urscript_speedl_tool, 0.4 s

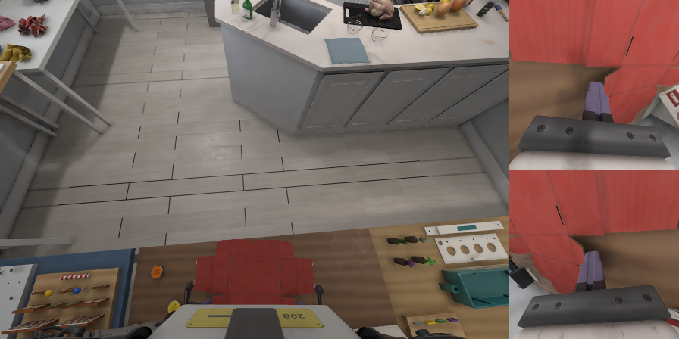R 188 883 -284, -47 87 13, 88 47 -2, 0. L -196 884 -276, 47 88 11, 88 -47 -2, 0. Base. Head 0 69. Camera 923, 0 93 36, 100 0 0

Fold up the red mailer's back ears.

speedl(in_tool([0.005, -0.089, -0.013, -0.20, -0.18, -0.02]), a=5) # right
rq_move(255) # right
speedl(in_tool([0.005, 0.089, -0.013, 0.21, -0.16, 0.00]), a=5) # left
rq_move(255) # left
set_base([0.000, 0.000, 0.000])
set_head([0.00, 0.00])
